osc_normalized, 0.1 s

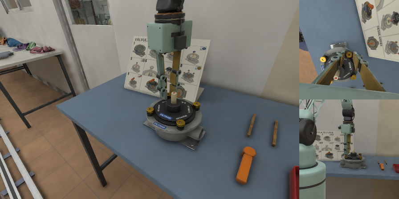R 699 -227 122, 0 0 -100, 95 -32 0, 35. Base. Camera 276 -490 406, 64 55 -54, 62 -78 -6

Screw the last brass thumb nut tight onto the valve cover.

[0.000, 0.000, 0.000, 0.000, 0.001, 0.101, 0.86, 0.000, 0.000, 0.000]
